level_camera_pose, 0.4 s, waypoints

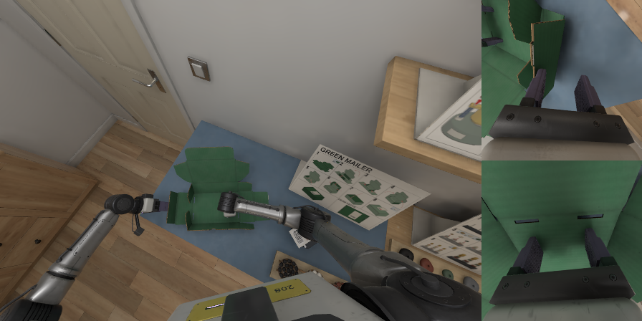R -53 837 76, 0 100 0, 14 0 -99, 70. L -360 760 68, 51 86 1, -86 52 -3, 49. Base. Head -12 69. Camera 852, 0 93 36, 100 0 0
R487709269500600500514500401070 L410690267551586501414552497049 B500500500 E500500

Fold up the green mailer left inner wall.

R487713268500600500514500401070 L422689267565576502424565498065
